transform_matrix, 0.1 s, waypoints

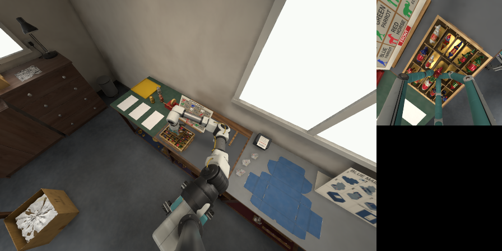R 522 -361 119, 11 -10 -99, -28 95 -13, 10, tips 0 -22 202, 4 2 198, -7 2 199. Base. Head -44 58. Camera 42 -58 1142, 38 -36 -85, -69 -72 0
matrix: -0.954 -0.279 0.111 0.522 -0.289 0.952 -0.098 -0.361 -0.078 -0.125 -0.989 0.119; gripper: 0.010; thumb: 0.000 -0.022 0.202; index: 0.004 0.002 0.198; middle: -0.007 0.002 0.199
base: 0.000 0.000 0.000
head: -0.765 1.013

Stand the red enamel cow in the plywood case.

matrix: -0.954 -0.279 0.110 0.521 -0.289 0.952 -0.098 -0.362 -0.078 -0.126 -0.989 0.095; gripper: 0.000; thumb: 0.000 -0.016 0.201; index: 0.004 0.000 0.198; middle: -0.007 -0.003 0.199
base: 0.000 0.001 0.000
head: -0.763 1.013
